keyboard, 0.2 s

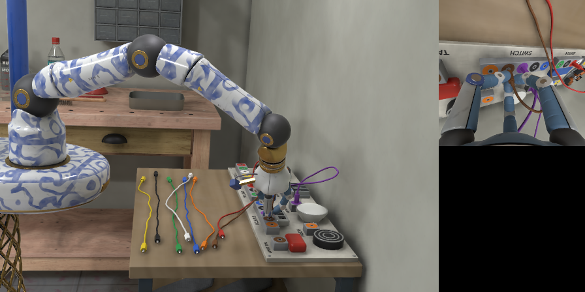R 156 504 1238, 8 90 42, 20 -43 88, 7, tips 0 -11 142, 3 9 142, -13 0 145. Base. Camera 562, 2 27 96, 100 -6 0

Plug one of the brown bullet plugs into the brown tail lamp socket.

> z18 index 0 2 3
